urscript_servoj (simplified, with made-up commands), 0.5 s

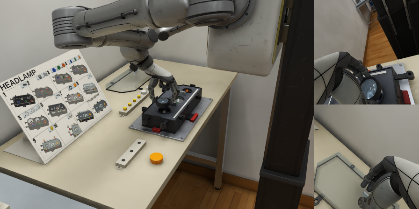R joints 26 65 -49 91 49 -35 31, 644 -472 98, -1 1 -100, 99 15 -1, 20, tips 16 33 134, 25 69 135, 7 69 135, -10 43 71. L joints 75 14 -95 102 105 -52 -65, 355 -131 114, 0 1 -100, 90 44 0, 49, tips 13 -18 134, 26 -83 136, 7 -83 135, -11 -47 60. Torso joints 891. Base. Camera -113 905 694, 38 -80 -47, -90 -43 -1
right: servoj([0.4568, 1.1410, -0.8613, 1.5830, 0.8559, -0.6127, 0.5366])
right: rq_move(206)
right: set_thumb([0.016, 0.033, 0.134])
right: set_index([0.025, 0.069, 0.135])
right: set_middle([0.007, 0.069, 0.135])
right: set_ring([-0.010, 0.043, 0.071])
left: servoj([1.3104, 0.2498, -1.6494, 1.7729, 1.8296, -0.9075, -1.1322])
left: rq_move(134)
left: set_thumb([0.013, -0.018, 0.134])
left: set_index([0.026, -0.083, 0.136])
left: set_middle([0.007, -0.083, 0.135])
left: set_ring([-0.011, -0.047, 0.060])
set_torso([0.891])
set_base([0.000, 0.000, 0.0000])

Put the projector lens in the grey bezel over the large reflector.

right: servoj([0.4951, 1.0635, -0.8293, 1.4510, 0.7807, -0.6672, 0.6324])
right: rq_move(203)
right: set_thumb([0.016, 0.032, 0.134])
right: set_middle([0.007, 0.070, 0.135])
right: set_ring([-0.011, 0.044, 0.071])
left: servoj([1.3013, 0.2257, -1.6543, 1.7536, 1.8141, -0.8959, -1.1272])
left: rq_move(170)
left: set_thumb([0.012, -0.029, 0.133])
left: set_index([0.025, -0.077, 0.135])
left: set_middle([0.007, -0.078, 0.134])
set_base([0.000, 0.000, -0.0002])
